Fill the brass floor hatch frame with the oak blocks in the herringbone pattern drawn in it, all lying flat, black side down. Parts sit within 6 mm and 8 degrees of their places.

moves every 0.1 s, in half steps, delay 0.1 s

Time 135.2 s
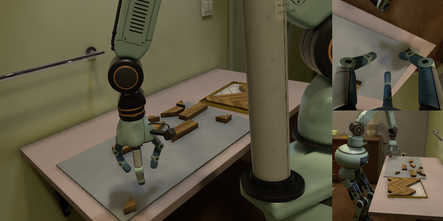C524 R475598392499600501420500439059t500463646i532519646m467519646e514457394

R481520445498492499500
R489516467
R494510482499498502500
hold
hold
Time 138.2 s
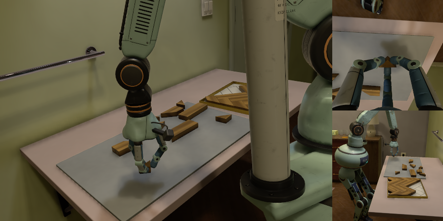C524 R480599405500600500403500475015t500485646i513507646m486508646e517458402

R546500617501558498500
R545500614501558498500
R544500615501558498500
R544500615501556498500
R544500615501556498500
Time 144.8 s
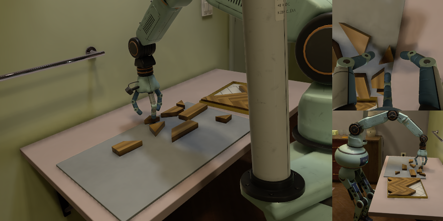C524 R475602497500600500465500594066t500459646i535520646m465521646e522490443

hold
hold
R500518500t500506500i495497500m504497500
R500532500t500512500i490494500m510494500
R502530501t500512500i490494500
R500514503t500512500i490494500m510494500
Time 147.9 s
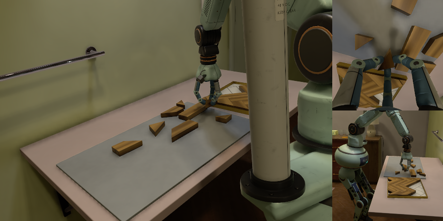C524 R537598503499600500441499581024t500482646i518510646m482510646e552471447

R619500511501486498500
R620502510501486498500
R620504510498484499500
R614506510498484499500
R599508510501488498500
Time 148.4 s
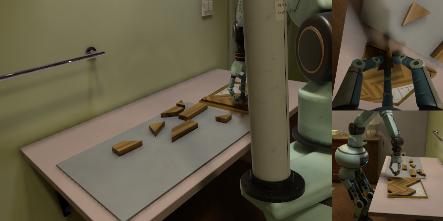C524 R569599506500600500430500572024t500482646i518510646m482510646e568470449

R582510509501490498500
R563510506500492500500
R543508502500494500500
R524506502
R512504502
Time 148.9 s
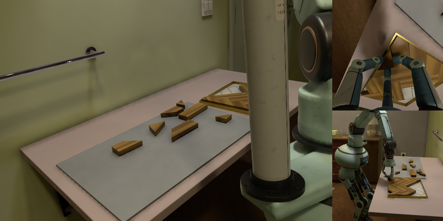C524 R587601507499600500425499566024t500482646i518510646m482510646e579472451

hold
hold
hold
R496506499
R496512499
R497512500
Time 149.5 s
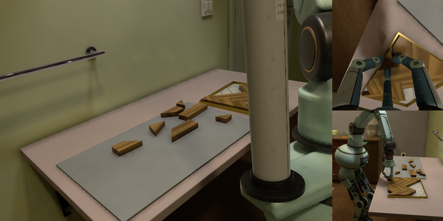C524 R587602507500600500425500566024t500482646i518510646m482510646e579473452

R499508502
R499508502
R497510503
R496508505
R496506505
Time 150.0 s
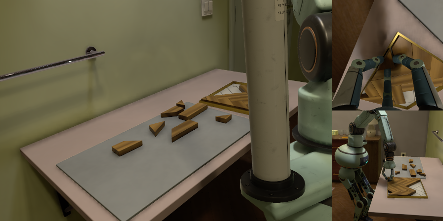C524 R587605508500600500425500566024t500482646i518510646m482510646e579475453

R499504502505500507500
R501502498512500513500
R504502495517500520500
R505504494519500521500
R505504497513500516500
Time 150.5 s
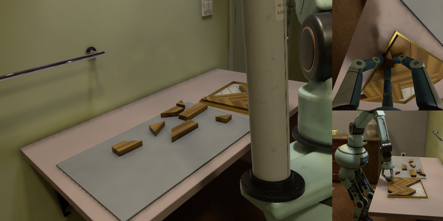C524 R587606508489599509426486565024t500482646i518510646m482510646e582474453

R504502498508500509500t500506498i495495498m504496498
R503502500505500504500
hold
hold
Rt500504498i496496498m503497499
Rt500501499i499499499m501499499
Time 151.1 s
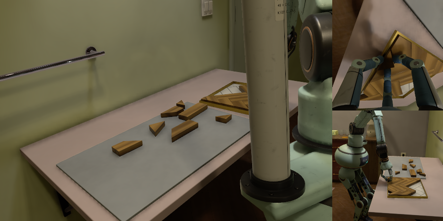C524 R587606508483597515427477564024t500482647i518510646m482510646e585473452

Rt500499500i501501500m499501500
R500500500t500497500i503501500m497502500
R500488500
R500476500
R502462501t500498500i499500500m501500500
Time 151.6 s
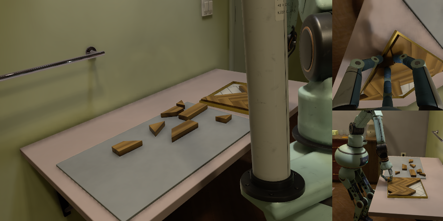C524 R587605508483597515427477564029t500479647i520511646m480512646e585473451

R501456498i499500500
R501470498m501500500
R500490500
hold
hold
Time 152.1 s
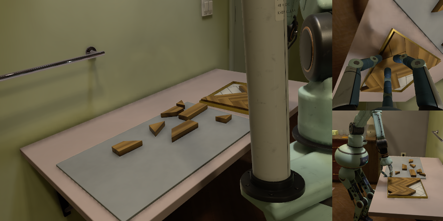C524 R588598508483597515427477564030t500477647i520511646m480512646e584467448

R500496500t500494500i506503501m494503501
R498492499t500482500i516509501m484509501
R490486494500498500500t500471500i525515500m475514500
R475484487498494499500t500470500i527516500m473515500
R451486477498490499500
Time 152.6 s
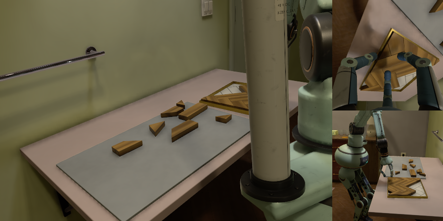C524 R587596507483597515426477564063t500459647i534519647m466520647e584466447

R430488468497486497500
R407494458497482495500i503502499
R391498450497478495500
R382500445497476497500
R382500445497476497500
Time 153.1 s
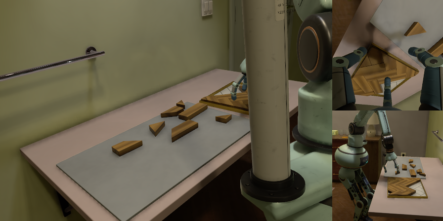C524 R566593497485598511417482553104t500440647i552530647m448530647e572460442

R383498446497476495500
R382500445497476495500
R382500445497476495500
R385500445497476497500
R385500445497476497500
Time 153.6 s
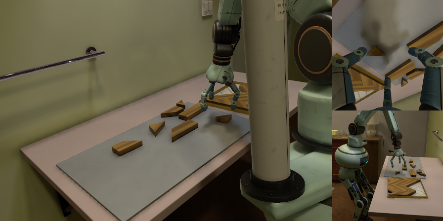C524 R534593482488599505407487534105t500440647i552530647m448530647e555457436

R383500446498476496500
R382500445498476496500
R382500445498476496500
R382504445498476496500
R382510445500476494500
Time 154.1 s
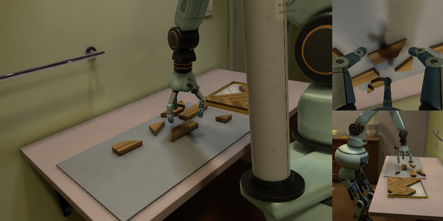C524 R502593467492600501401492512105t500440647i552530647m448530647e538459429

R382516445500476494500
R386518446498476496500
R395522451500478497500
R410524455500482497500
R429522466500486497500
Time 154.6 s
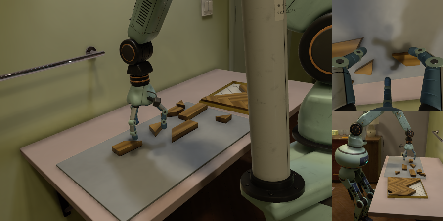C524 R474597453497600500400497492105t500440647i552530647m448530647e520468423

R447518476500490500500
R468514486500494500500
R484510491500496500500
hold
hold
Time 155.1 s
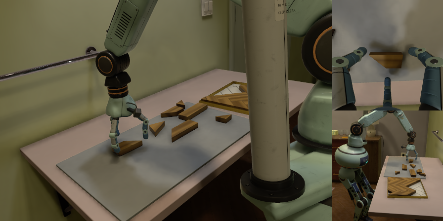C524 R459602445500600500402500481105t500440647i552530647m448530647e511475420

hold
hold
R499516502t500508500i495497500m505498500
R499532502t500514500i490494500m510495500
R499530502i489494500m510494500
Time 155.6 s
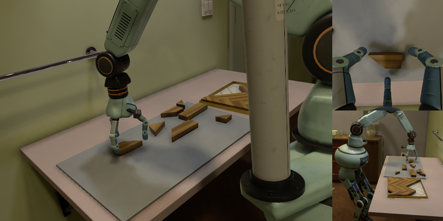C524 R459603446500600500402500481102t500441647i551530646m449529647e511476420

R499516502i490494500m510494500
R500506500i490494500m510494500
Rt500506500i490494500m510494500
Rt500512500i490494500m511494500
Rt500512500i496497500m505497500
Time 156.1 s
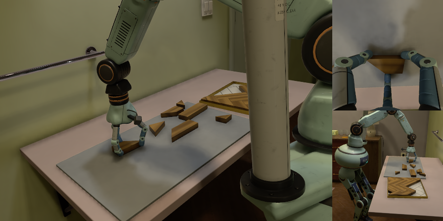C524 R459608446500600500402500481069t500455647i535520647m464521647e509479421

Rt500501499m503499499
Rt500501498i494497498m507496497
R500500500t500504498i491496497m510494497
R500492500i492497498m509495498
R500482500t500506499i491497498m510495498
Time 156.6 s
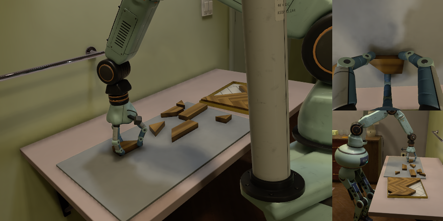C524 R459608446500600500402500481060t500461646i532517646m467519646e509479421

R500468500
R500458500i491497498m511494497
R500454500
R500458500
R500470500
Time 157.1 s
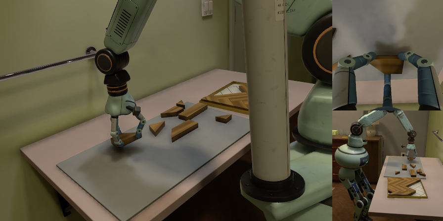C524 R459600446499600500402499481059t500462646i531516646m467519647e512473419

R500482500
hold
R499498502
hold
hold
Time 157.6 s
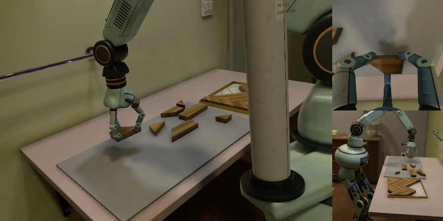C524 R459595446500600500402500481059t500462646i531516646m467519647e514471418

hold
B501498500
B502494500
B504490500
B505486500
B507483500
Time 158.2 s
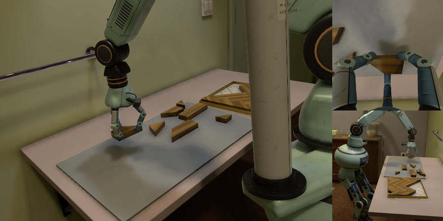C524 R460595447500600500402500481059t500462646i531516646m467519647e515471420

B508479500
B510476500
B511473499
B512470499
B513468500
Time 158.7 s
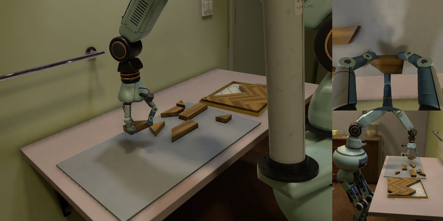C524 R469595456500600500402500481059t500462646i531516646m467519647e524471429

B514466500
B514464500
B515462499
B515462499
B515462500
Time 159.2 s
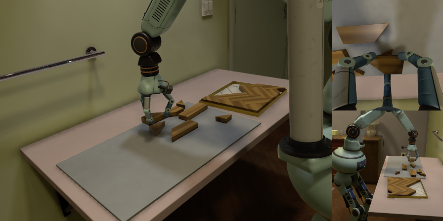C524 R484595471500600500402500481059t500462646i531516646m467519647e539471443

B515462500
B515462500
Ri491498498m511495497 B515462499
B515463499
B514465500
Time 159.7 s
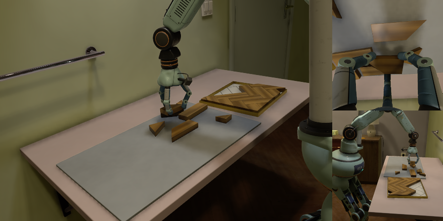C524 R500595487500600500402500482059t500462646i531516646m467519647e555471459

B513468500
B512470500
B511472500
B510475500
B509478499
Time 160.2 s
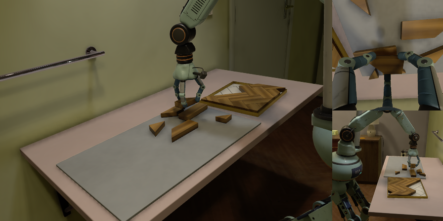C524 R513595500499600500402499482058t500462646i531516646m467519646e568471472

B507482499
B506486500
B504490500
B503493500
hold
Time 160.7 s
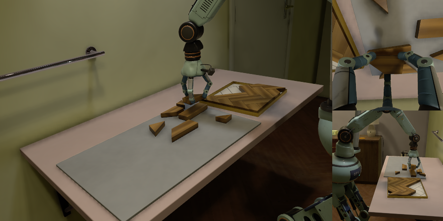C524 R520595507499600500402499482058t500462646i531516646m467519646e575471479

hold
hold
hold
hold
R506500505
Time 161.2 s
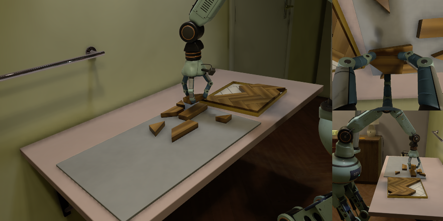C524 R521595507500600500402500482058t500462646i531516646m467519646e576471480

R511500512500504500500
R524500525500508500500
R537500536500510500500
R555498553500514500500
R569498568500518500500
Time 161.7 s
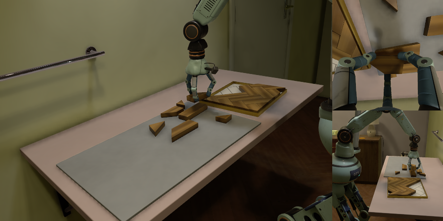C524 R526595513499600500401499487058t500462646i531516646m467519646e578470482

R581500581500522500500
R588500588500524500500
R591500594501526498500t500504499i490499498
R591500591501526498500
R592502592501524498500
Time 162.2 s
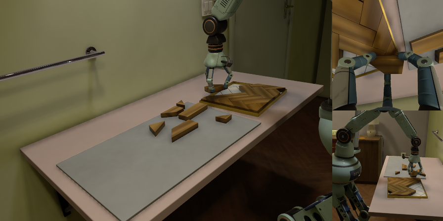C524 R547595535499600500400499507059t500462646i531516646m467519646e590469493

R592504592500524500500t500505499i492496498
R592508592500526500500
R591512588501526498500
R581516581501522498500
R569518570501518498500i491498498m510494498
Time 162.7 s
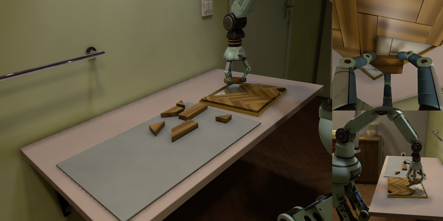C524 R572596560499600500405499531058t500462646i532516646m467519646e602473505

R555516556503516500500
R542514540503512500500
R526512525
R513508513500504500500
R503504505
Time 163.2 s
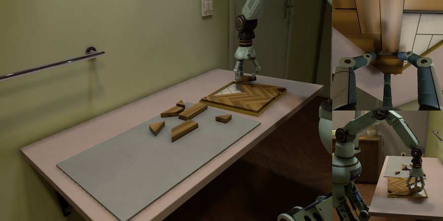C524 R586600573499600501409499542058t500462646i531516646m466518647e609480512

hold
hold
R500504497m511495497
R500510497
R498514499499502502500
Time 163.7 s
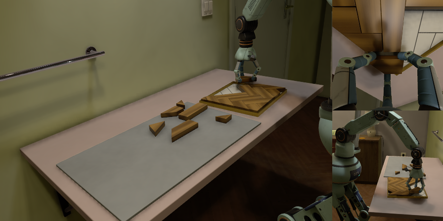C524 R586602574499600500410499543058t500462646i531516646m466519647e609481513

R500514500497502500500
R502512501493500499500
R500510503488500498500
R500508503487500500500i491499498
R503506503487500500500
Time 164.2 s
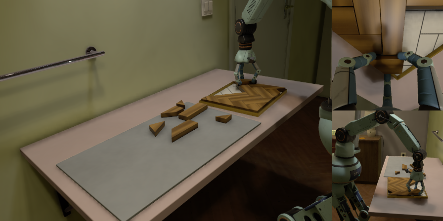C524 R586605574500600494410502544058t500462646i531516646m466519647e609486515

R506504499490500500500
R506502499493500499500
R504502498i492497498
hold
hold
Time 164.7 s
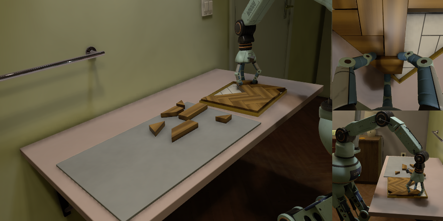C524 R588606574500599487410506544058t500462646i531516646m466519647e610490517

hold
Rt500502500i496499499m506497499
Rt500499500i499500500m500500501
Rt500498500i502501500m498501500
R500498500t500496500i504502500m497502500
R500488500t500490500i511507500m492505499
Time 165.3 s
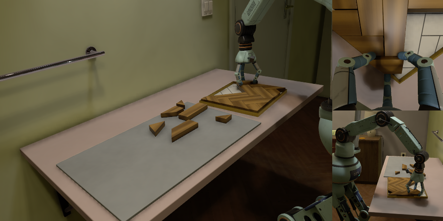C524 R588606574500599487410506544062t500461646i532516646m464520647e610490517

R500474497t500480500i519513500m483510499
R492460491500498500500
R480452481500494500500t500490500i510507500m491506500
R464454465503488500500
R448464449503482500500
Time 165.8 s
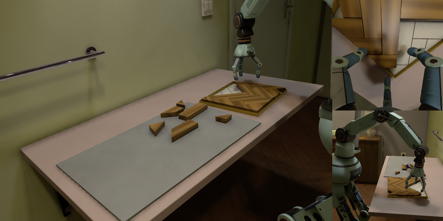C524 R585597571500599488409505541103t500440646i551529646m448530647e609484514

R431482432503476500500
R419494419503472500500
R411500413504470501500
R411500413504470501500
R413500414503472503500
